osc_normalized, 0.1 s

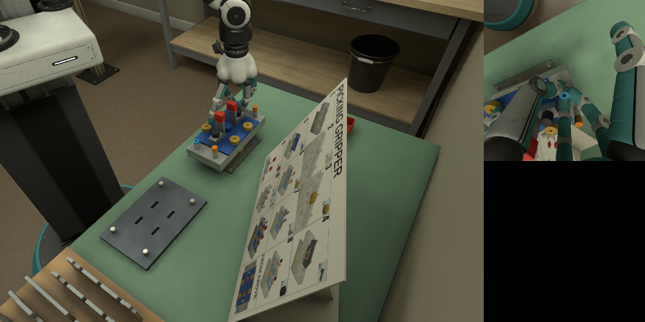R 349 482 82, 0 -1 -100, 84 55 0, 6, tips 0 -10 146, 89 -29 145, 7 8 146, -7 10 146, -98 -32 141. Base. Camera 961 76 636, -56 38 -73, 58 82 -2

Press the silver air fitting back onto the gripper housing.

[0.000, -0.002, 0.001, 0.000, 0.000, 0.000, 0.92, 0.000, 0.000, 0.000, 0.000, 0.000, 0.000, 0.000, 0.000, 0.000, 0.000, 0.000, 0.000, -0.006, 0.000, 0.006, 0.000, 0.000, 0.000]
